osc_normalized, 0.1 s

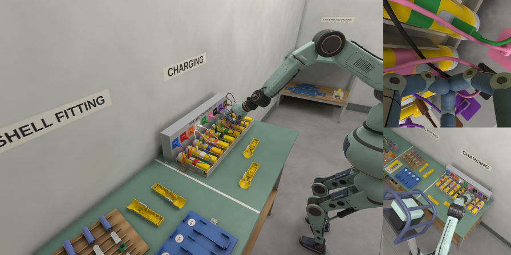R 661 208 78, 73 -1 -68, 68 -6 73, 0, tips 0 -5 130, 9 5 132, -8 6 132. Base. Camera 192 1162 679, 52 -67 -53, -81 -59 -4

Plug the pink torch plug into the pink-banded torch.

[0.000, 0.001, -0.014, 0.000, 0.000, 0.000, 1.00, 0.000, 0.000, 0.000, 0.000, 0.000, 0.000, 0.000, 0.000, 0.000, 0.000, 0.000, 0.000]
